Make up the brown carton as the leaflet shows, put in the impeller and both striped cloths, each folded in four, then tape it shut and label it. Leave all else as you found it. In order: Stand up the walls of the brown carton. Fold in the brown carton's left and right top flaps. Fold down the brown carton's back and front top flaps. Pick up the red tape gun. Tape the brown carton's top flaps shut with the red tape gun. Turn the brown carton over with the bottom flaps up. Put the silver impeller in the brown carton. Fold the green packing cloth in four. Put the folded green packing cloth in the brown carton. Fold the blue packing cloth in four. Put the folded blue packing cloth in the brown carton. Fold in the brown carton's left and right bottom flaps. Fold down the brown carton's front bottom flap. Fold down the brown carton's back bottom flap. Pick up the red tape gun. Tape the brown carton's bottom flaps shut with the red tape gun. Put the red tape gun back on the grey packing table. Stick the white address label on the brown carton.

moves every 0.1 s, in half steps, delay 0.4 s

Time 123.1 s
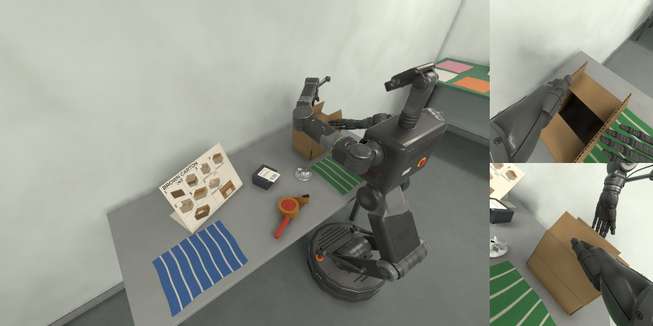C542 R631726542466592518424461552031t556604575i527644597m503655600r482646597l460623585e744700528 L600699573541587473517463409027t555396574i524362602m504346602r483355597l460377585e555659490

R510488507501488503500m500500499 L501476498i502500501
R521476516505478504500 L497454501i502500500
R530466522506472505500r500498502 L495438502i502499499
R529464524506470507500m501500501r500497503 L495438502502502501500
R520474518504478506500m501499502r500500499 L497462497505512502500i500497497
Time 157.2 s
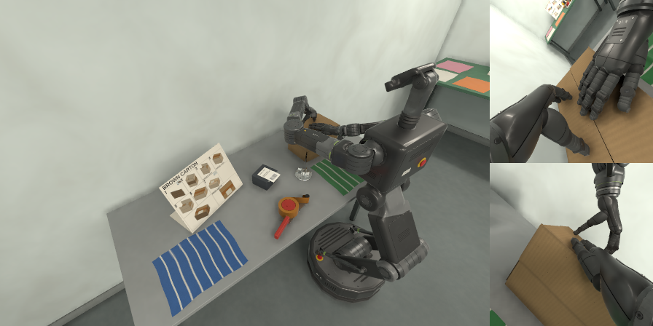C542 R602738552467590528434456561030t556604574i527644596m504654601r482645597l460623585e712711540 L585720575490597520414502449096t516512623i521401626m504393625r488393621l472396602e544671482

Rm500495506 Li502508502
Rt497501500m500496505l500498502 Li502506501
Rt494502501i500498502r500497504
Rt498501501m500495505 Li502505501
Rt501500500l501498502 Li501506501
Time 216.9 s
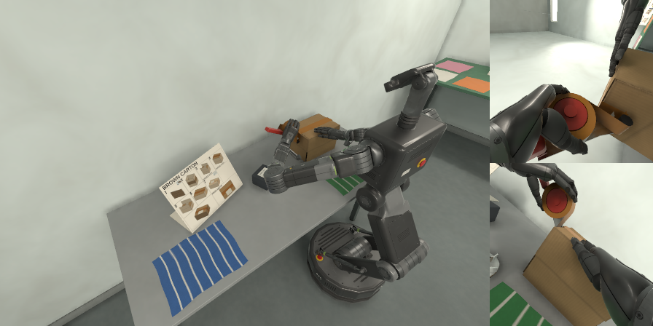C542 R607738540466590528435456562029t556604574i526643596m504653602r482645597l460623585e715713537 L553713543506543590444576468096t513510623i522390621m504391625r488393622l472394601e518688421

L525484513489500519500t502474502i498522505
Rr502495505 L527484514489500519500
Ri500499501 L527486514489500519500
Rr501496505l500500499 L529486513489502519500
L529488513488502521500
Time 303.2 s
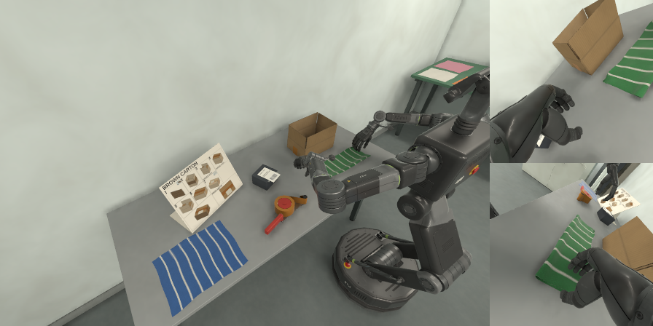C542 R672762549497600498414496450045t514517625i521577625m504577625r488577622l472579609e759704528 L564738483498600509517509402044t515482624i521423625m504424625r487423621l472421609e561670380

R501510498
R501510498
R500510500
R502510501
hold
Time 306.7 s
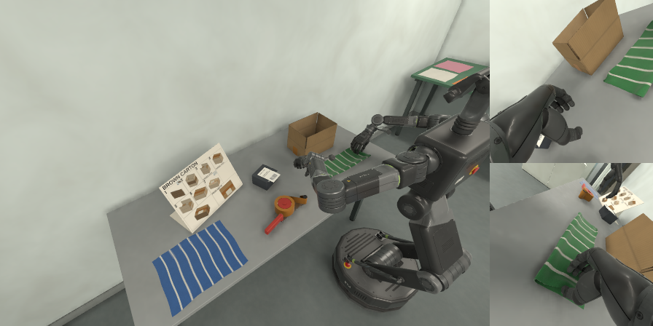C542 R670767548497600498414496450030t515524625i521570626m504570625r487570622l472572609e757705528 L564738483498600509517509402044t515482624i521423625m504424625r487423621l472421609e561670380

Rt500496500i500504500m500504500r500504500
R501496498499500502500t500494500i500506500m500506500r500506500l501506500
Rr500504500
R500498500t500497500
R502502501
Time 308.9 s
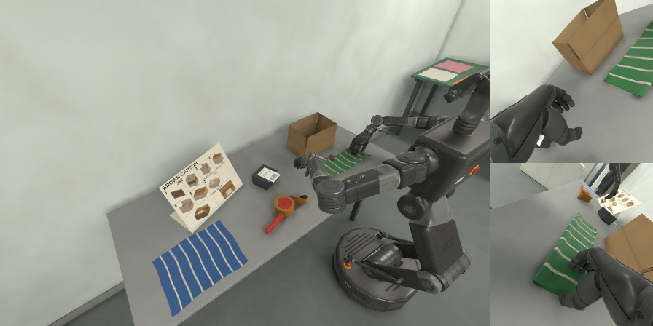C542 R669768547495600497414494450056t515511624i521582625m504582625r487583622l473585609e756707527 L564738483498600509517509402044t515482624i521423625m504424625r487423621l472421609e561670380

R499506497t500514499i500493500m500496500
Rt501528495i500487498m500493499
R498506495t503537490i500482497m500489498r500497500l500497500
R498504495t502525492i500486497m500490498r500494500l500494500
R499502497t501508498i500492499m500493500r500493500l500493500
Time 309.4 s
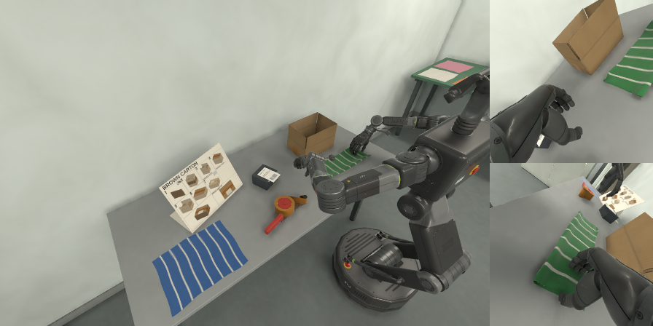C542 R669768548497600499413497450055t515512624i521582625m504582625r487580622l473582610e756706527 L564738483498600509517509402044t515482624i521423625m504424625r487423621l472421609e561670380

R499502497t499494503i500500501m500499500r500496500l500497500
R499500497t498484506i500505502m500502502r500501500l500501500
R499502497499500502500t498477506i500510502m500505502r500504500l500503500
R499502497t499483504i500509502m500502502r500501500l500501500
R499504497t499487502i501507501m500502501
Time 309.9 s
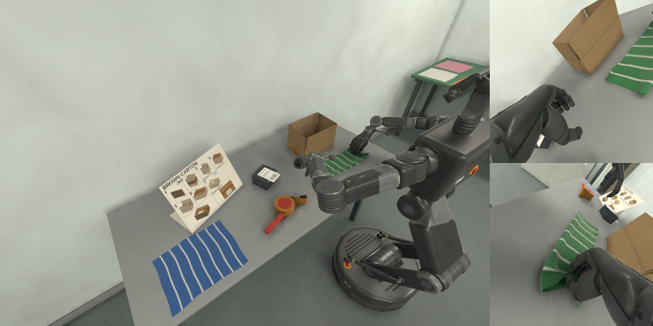C542 R668769547497600498414496450006t517546617i521563623m504569623r487572622l473574609e755707527 L564738483498600509517509402044t515482624i521423625m504424625r487423621l472421609e561670380

Rt500488502i500501500r500499500
R502506501t500489502
Rt500490502i500499500
Rt500491502
hold
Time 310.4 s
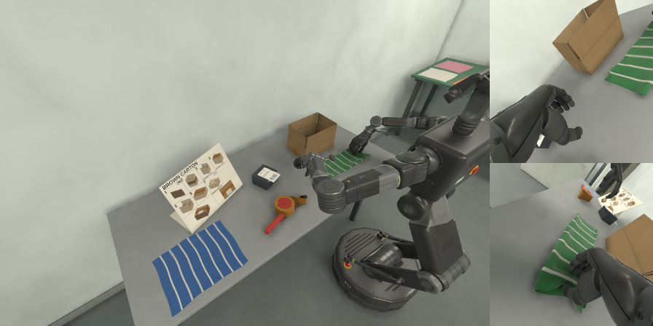C542 R667768546496600498414495450029t515528623i521572625m504572625r487572622l473575610e755707527 L564738483498600509517509402044t515482624i521423625m504424625r487423621l472421609e561670380

Rt499492501
Rt500498500m500499500r500498500l500498500
R504508500t500506499i500497500m500498500r500494500l500494500
R503508499t500504500m500497500r500497500l500499500
Rt500507499i500497499m500498499r500496500l500496500
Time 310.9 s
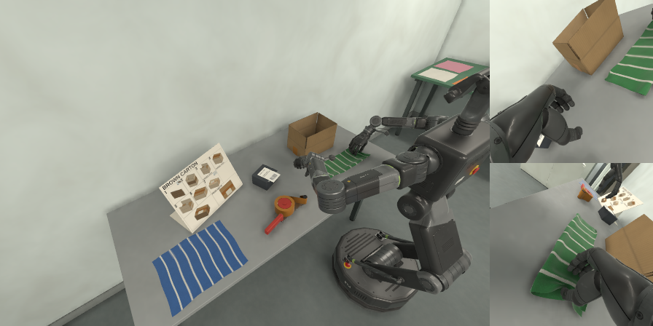C542 R666768546496600498414495450036t515521625i521572625m504572626r487572622l473574610e754707527 L564738483498600509517509402044t515482624i521423625m504424625r487423621l472421609e561670380

R499506497498500503500t501516496i500492498m500495498r500497500l500496500
R498506495t500501500i500499500m500499500r500498500l500497500
R498504496t501506499i500496500m500498500r500498500l500497500
R498502496t502516495i499491498m500495499r500497500
R499504497499500502500t503528488i499484495m500490497l500497500
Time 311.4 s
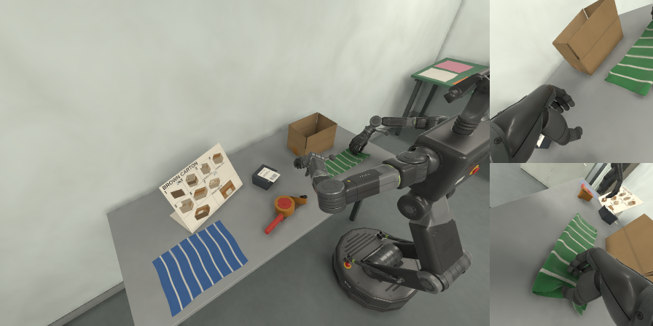C542 R666768546496600498413496450027t515526624i521568625m504569625r487567622l472570610e754707527 L564738483498600509517509402044t515482624i521423625m504424625r487423621l472421609e561670380

R498502496498500503500t503524489i499486495m500491497r500497500l500497500
Ri500487496m500493498r500497500l500496500
R498500499498500503500r500497500
R497500498t503519491i500486495m501493498r500497500l500497500
R498500496i499485495m501492498r500497500l500497500
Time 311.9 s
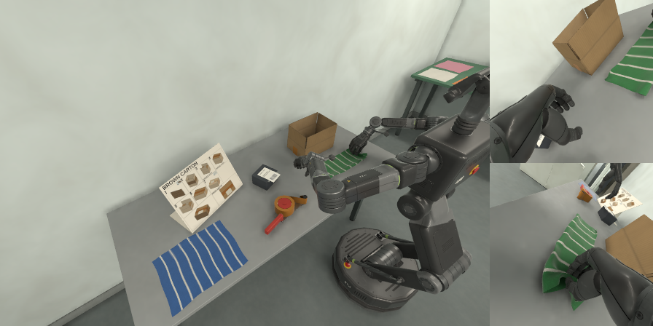C542 R665769545494600497414494450002t516544619i520560623m504562623r487563622l472565610e754708527 L564738483498600509517509402044t515482624i521423625m504424625r487423621l472421609e561670380

R498498496t502520490r500497500
Rt502521490i499484494m500492497l500498500
R499498497501500498500m500492497r500498500l500498500
R498498496t503522489i500484494m500491497
Rt503523489i500483494r500498500
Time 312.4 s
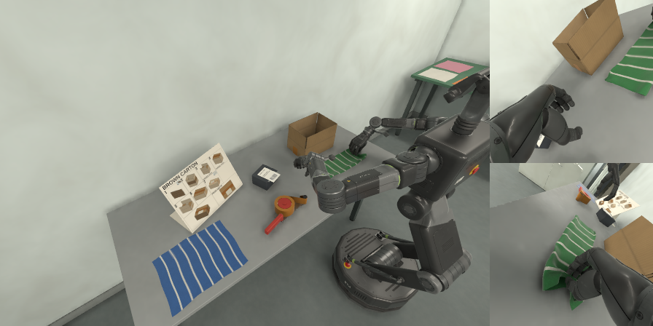C542 R664769545492600496414491450001t516543620i521559624m504560624r487558622l472560610e754708527 L564738483498600509517509402044t515482624i521423625m504424625r487423621l472421609e561670380

R498498499l501499500
Rt503524488i499482493m501490496r500498500l501498500
Ri499481492
Rr500498500
Rt502525487l500499500
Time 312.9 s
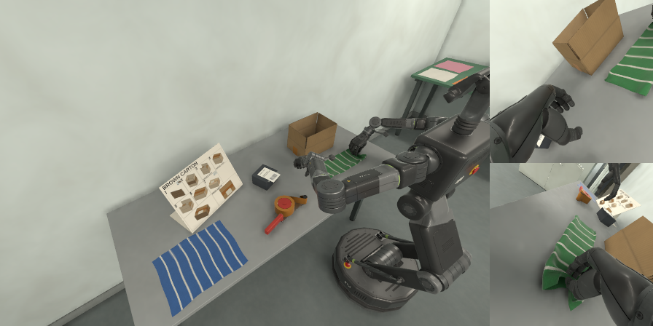C542 R664768544493600496414492450001t517544621i521559625m504559625r487555622l472557610e754708527 L564738483498600509517509402044t515482624i521423625m504424625r487423621l472421609e561670380

hold
Rm500489496
R501494498501500498500
R501484498502500497500
R498476499502500497500i497480492r500499499l500499500
R498470499502500497500t502526487
R494468494503500495500m501489495r500499500e498480512
R491464492503500495500t503526486e494478515
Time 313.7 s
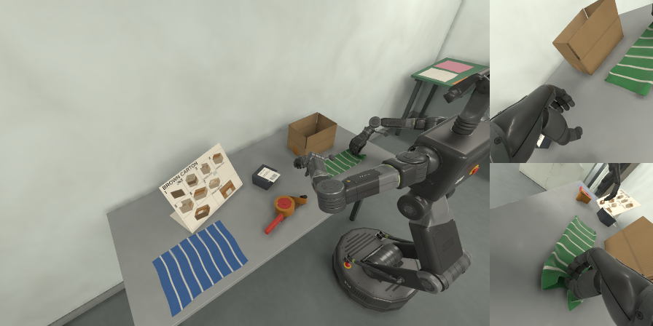C542 R664768544494600497414493450000t517543622i523559625m504559626r487553622l473555610e753708527 L564738483498600509517509402044t515482624i521423625m504424625r487423621l472421609e561670380

R486460492503500495500t504526486i501479492r500499500l500499500
R487460490503500495500m500489495
R484462488503500495500
R482468487503500495500t504527486i502479491m500489495r500499500
R481472489503500495500
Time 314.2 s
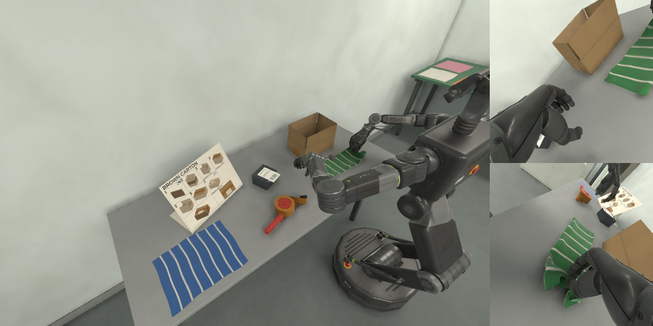C542 R662760544498600499413498450000t516544622i518559626m505558626r487552622l473554610e753704529 L564738483498600509517509402044t515482624i521423625m504424625r487423621l472421609e561670380

R479472488503500495500i499478491
R482472487503500495500t501528485i495480491m501488494l500499500
R481474485r500499500
R480476486502500497500t502526486i495479491
R478478485503500495500i492482492m501492497
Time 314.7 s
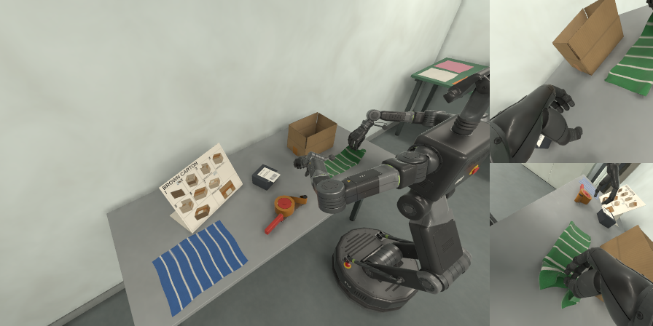C542 R658753541502600502413503450000t519543622i526558626m504557626r487551622l473553610e750701532 L564738483498600509517509402044t515482624i521423625m504424625r487423621l472421609e561670380

R475480483503500495500
R473480482503500495500t504526486r500499500l500499500
R474482485i495481492
R475480483502500497500
R473484482503500495500
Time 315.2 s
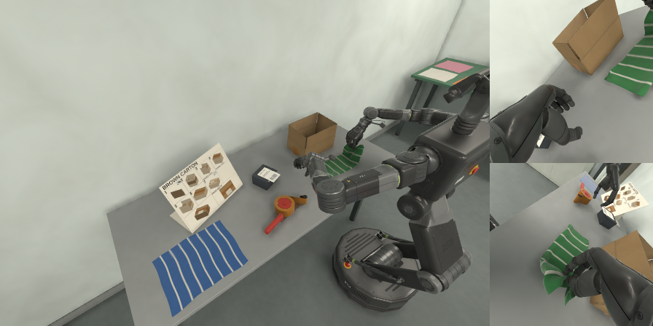C542 R652747538507600504414508450000t515546622i526555625m504554624r487550622l472552610e744699534 L564738483498600509517509402044t515482624i521423625m504424625r487423621l472421609e561670380

R470484480503500495500i496480491
R468486479503500495500
R468488479503500495500
R475490483i492484492m500490495
Rt504526485i491485493
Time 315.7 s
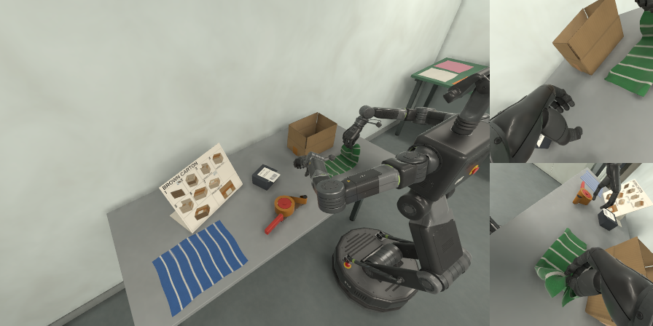C542 R645743534511599506414512451000t514547622i523556626m504554625r487549622l472551610e737697535 L563738483498600509517509402044t515482624i521423625m504424625r487423621l472421609e561670380

Rl500499500
hold
R503498499i494482492
hold
hold
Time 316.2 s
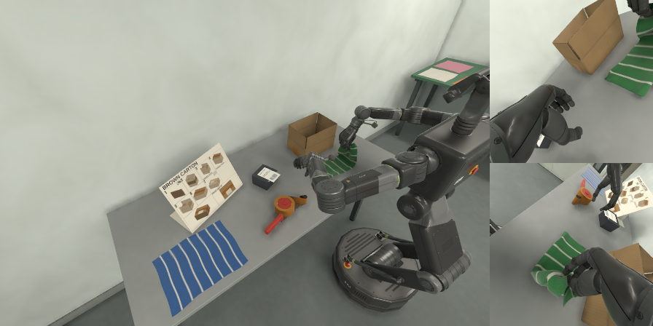C542 R639741530514599508414516451000t514547622i527554625m503554625r487549622l472551610e729696535 L563739483498600509517509402044t515482624i521423625m504424625r487423621l472421609e561670380

Ri497481491r500499500
hold
hold
hold
hold
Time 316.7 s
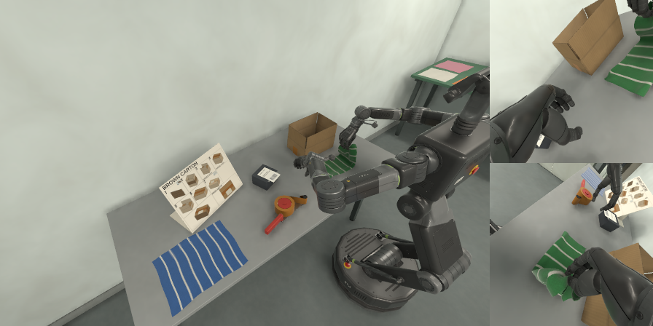C542 R639741530514599508414516451000t512547621i522555626m503554625r487549622l472550610e729696535 L563738483498600509517509402044t515482624i521423625m504424625r487423621l472421609e561670380

hold
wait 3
R489498491501498498500
R475496483502498497500
R464496478503500495500e454488499
R465496480503502495500
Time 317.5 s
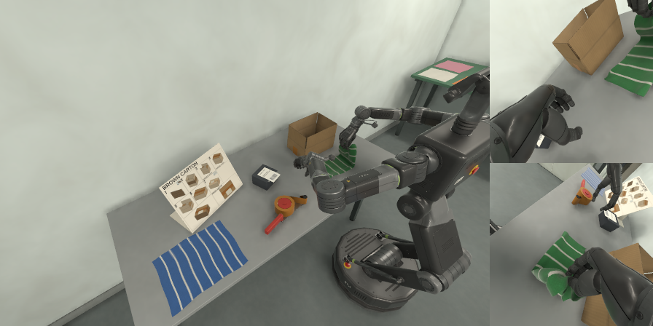C542 R639741530514599508414516451000t512547621i520555626m502555625r487548622l472550610e729696535 L563738483498600509517509402044t515482624i521423625m504424625r487423621l472421609e561670380

R467498481505500496500
R471502481
R473504482504500498500
R473506482503500495500
R471506481503500495500
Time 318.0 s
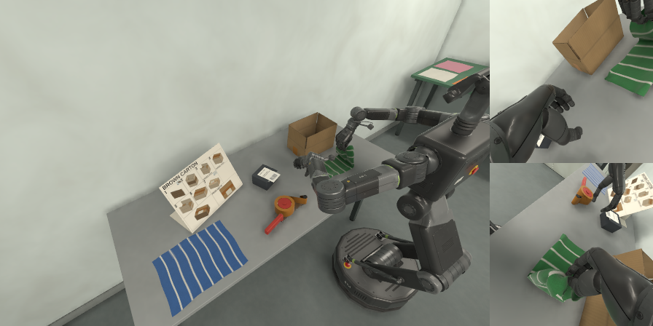C542 R633741527517598509415520451000t512547621i520555626m502555625r487548622l472550610e722694535 L563739483498600509517509402044t515482624i521423625m504424625r487423621l472421609e561670380

R471506481503500495500
R475508483
R477512484502500497500
R478514485502500497500
R477516484503500495500
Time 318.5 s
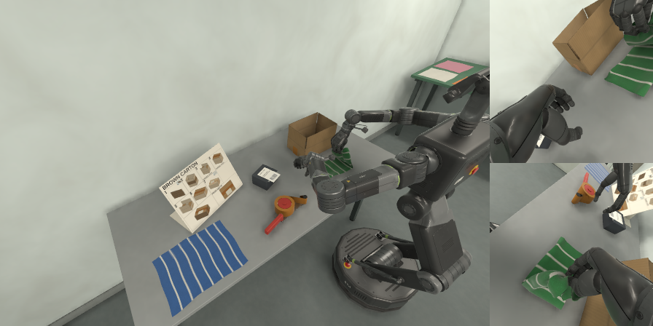C542 R625743523521597512416524451000t512547621i520555626m502555625r487548622l472550610e712694533 L563738483498600509517509402044t515482624i521423625m504424625r487423621l472421609e561670380

R478514485505500496500
R478514483505498496500
R480516486
R484520488502500497500
R487522490502500497500
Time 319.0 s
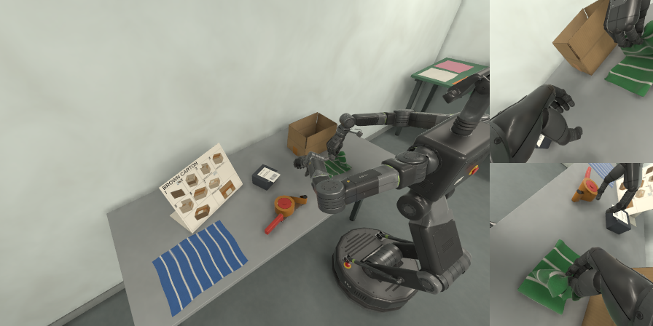C542 R619746519525596514417528452000t512547621i520555626m502555625r487548622l472550610e704694529 L564738483498600509517509402044t515482624i521423625m504424625r487423621l472421609e561670380

R487522490503500495500
R487522490503500495500
R487522490503500495500
R489524491e477496484
R492522493504500498500e479492488
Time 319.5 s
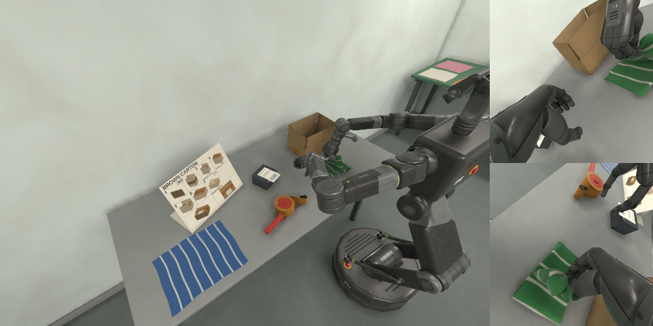C542 R614751516528595516418532452000t511547621i520555626m502555625r487548622l472550610e697695525 L563738483498600509517509402044t515482624i521423625m504424625r487423621l472421609e561670380

R496522495504500498500e480490491
R496522495502500497500e481496489
R498514496e486498492
hold
hold
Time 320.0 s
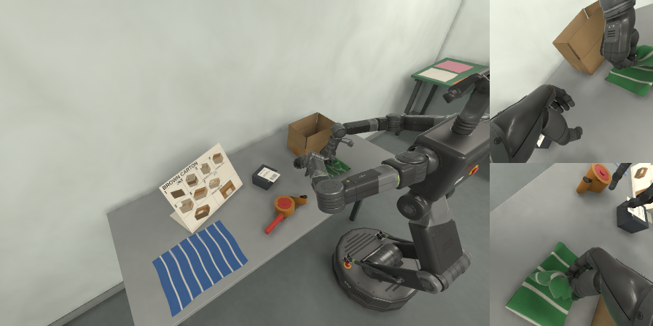C542 R611757514532593519420537453000t511547621i520555626m502555625r487548622l472550610e692695521 L563738483498600509517509402044t515482624i521423625m504424625r487423621l472421609e561670380

hold
hold
hold
hold
hold
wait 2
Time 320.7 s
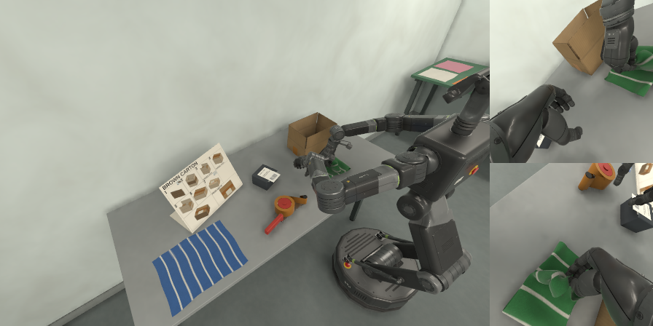C542 R611760514533592519420538454000t511547621i520555626m502555625r487548622l472550610e689694520 L563738483498600509517509402044t515482624i521423625m504424625r487423621l472421609e561670380

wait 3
Rt507522488i499482492m502491496r500501500l500501500
R503500499t505510496i500490496m502495498r500504500l500505500
Rt504492502i502501499m502503500r500511501l500508500
R503502499t504489503i502500499m502502500r500508500l500505499
Rt503483503i500505499m502507500r501507499l500510500
R503500499499500502500t502489502i500503500m501504500r500503500l500505500
R503500499t500491500i500507500m500507500r500508500l500508500
R503500499499500502500t500499500i500502500m499502500r500504500l500503500
R499498497497500505500t500495500i500506500m500506500r500508500l500508500
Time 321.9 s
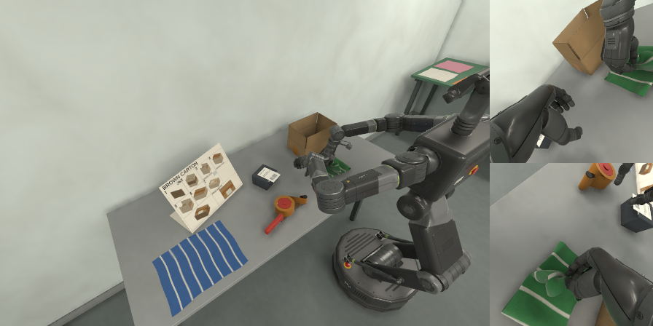C542 R611761514533592519420538454003t515539623i521557625m504557625r487557622l472557609e689694520 L563738483498600509517509402044t515482624i521423625m504424625r487423621l472421609e561670380

R496496495495500509500t500498500i500503500m500502500r500503500l500504500
R494496494494500510500t500494500i500507500m500506500r500507500l500507500
R494496494494500510500t500498500i500502500m500502500r500502500l500501500
R495496497494500510500t500494500i500506500m500507500r500506500l500506500
R493496496494500510500t500498500i500502500m500502500r500502500l500502500
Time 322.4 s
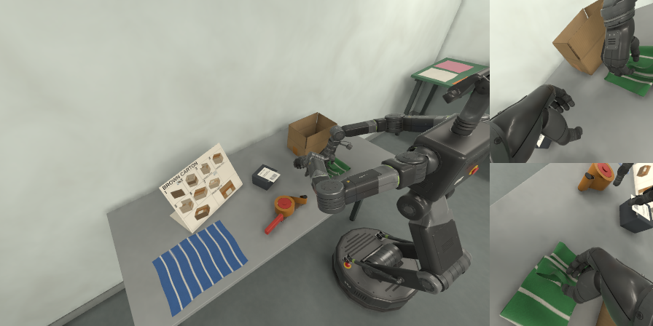C542 R610761514531594517419535453023t515528624i521565625m504566625r488566622l472568609e690695520 L563738483498600509517509402044t515482624i521423625m504424625r487423621l472421609e561670380

R494496494496500511500t500493500i500507500m500507500r500506500l500507500
R495498493494500510500t500498500i500502500m500502500r500502500l500502500
R494498494494500510500t500493500i500506500m500506500r500506500l500506500
R494496494494500510500t500498500i500501500m500502500r500502500l501502500
R493496496494500510500t500493500i500506500m500506500r500507500l501506500
